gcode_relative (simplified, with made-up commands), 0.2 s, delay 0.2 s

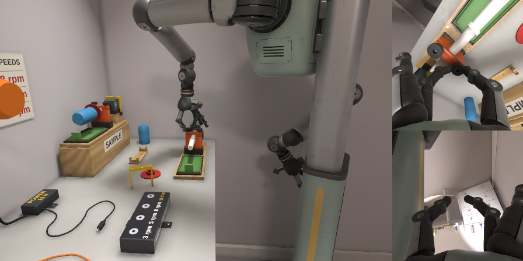R -41 -223 717, -61 -17 -78, 10 -99 14, 25, tips 0 -22 145, 23 102 129, 0 21 146, -23 101 131. L 456 -12 960, 0 0 -100, 37 93 0, 18, tips 0 19 144, 23 -91 139, 0 -16 146, -23 -92 137. Base. Camera -167 845 1241, 54 -80 -27, -83 -56 -1

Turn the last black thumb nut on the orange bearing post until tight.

T1 G91 G1 X0.0 Y0.0 Z0.0 A0.0 B0.0 C0.0 S24.9
T2 G91 G1 X-0.8 Y0.1 Z-0.5 A0.0 B-0.4 C-25.5 S2.8
T2 M100 (index) 0.0 2.0 1.1
T2 M100 (ring) 0.0 3.3 1.3
